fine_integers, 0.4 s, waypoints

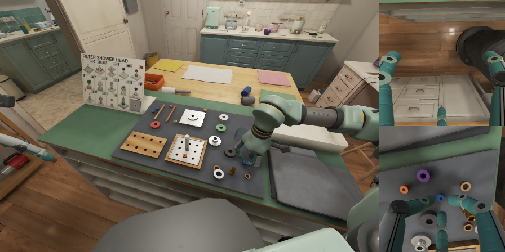R 359 -310 66, -1 0 -100, -35 94 0, 27, tips 0 -21 147, 18 10 146, -19 11 147. L 367 355 261, 0 0 -100, 0 -100 0, 142, tips 0 82 147, 71 -41 147, -71 -41 147. Base. Head -13 45. Camera 104 -18 557, 69 -15 -70, -22 -98 0
35910,-31048,6579,5630,-30853,-13,2666,0,-2146,14660,1837,1050,14641,-1851,1069,14672,36651,35459,26132,31395,-10,-22,14210,0,8201,14657,7111,-4102,14653,-7111,-4101,14653,0,0,0,-2198,7784

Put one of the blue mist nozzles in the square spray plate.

35956,-31243,6490,5619,-30927,32,2645,0,-2081,14654,1810,1005,14641,-1779,999,14669,36679,35512,26111,31395,-11,-10,14210,0,8201,14657,7111,-4102,14653,-7111,-4102,14653,-1,0,3,-2189,7785
